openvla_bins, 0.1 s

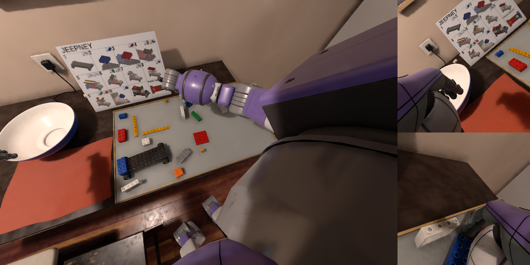R -45 -180 721, 1 49 87, 65 -67 37, 74, tips 15 2 124, 24 91 125, 6 91 125, -10 40 66. L -524 116 345, 0 49 87, 19 86 -48, 96, tips 15 12 123, 21 -106 124, 4 -106 125, -13 -107 122. Base. Head -41 61. Camera 580, 0 -48 -87

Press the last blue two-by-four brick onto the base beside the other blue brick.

128 129 130 128 128 128 198 128 128 128 128 128 128 128 128 128 128 128 128 128 128 128 128 128 128 255 128 128 128 128 128 128 128 128 128 128 128 128 128 128 128 128 128
